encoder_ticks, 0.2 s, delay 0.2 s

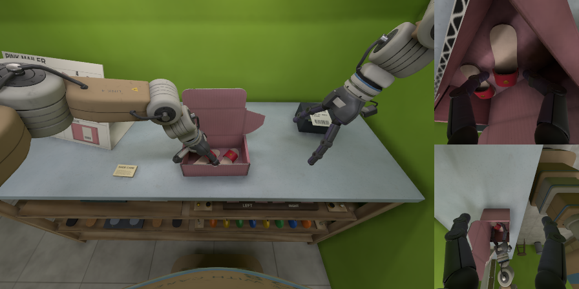R joints 115 44 -105 99 -71 27 -28, 414 -236 184, 1 35 -94, -100 4 0, 126, tips 0 -75 146, 0 74 147. L joints 92 6 -110 80 -52 -6 28, 473 32 19, 25 -25 -93, 71 70 0, 60, tips 0 38 146, 0 -40 146. Torso joints 487. Base. Head 0 50. Camera 100 -2 532, 64 0 -77, 0 -100 0
3354,2553,858,3178,1242,2359,1730,126,0,-75,146,0,74,147,3094,2114,792,2955,1459,1977,2372,60,0,38,146,0,-40,146,487,0,0,2048,2047,2617

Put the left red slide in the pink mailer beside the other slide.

3354,2553,859,3179,1242,2359,1730,126,0,-75,145,0,74,147,3107,2118,801,2968,1446,1980,2382,62,0,38,146,0,-41,146,487,0,0,2048,2047,2617
